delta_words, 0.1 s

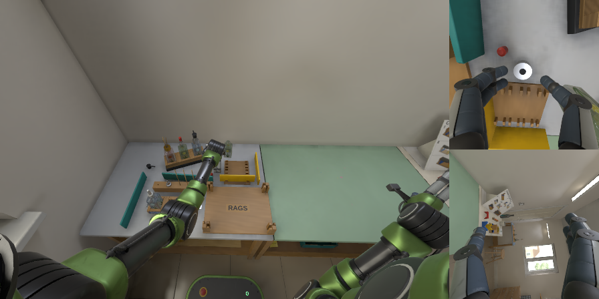R 634 460 263, 81 -4 59, -3 -100 -2, 126, tips 0 -75 146, 12 74 147, -12 74 147. L -40 810 595, 0 100 0, 2 0 100, 54, tips 0 36 145, 12 -34 146, -12 -35 146. Base. Camera 861, 0 75 66, 100 0 0

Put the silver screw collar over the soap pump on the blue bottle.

R down 1 tipaway 0i500500500m500500500 L left 1 down 15 near 1 open 1t500500500i500499500m500499500 B500500500
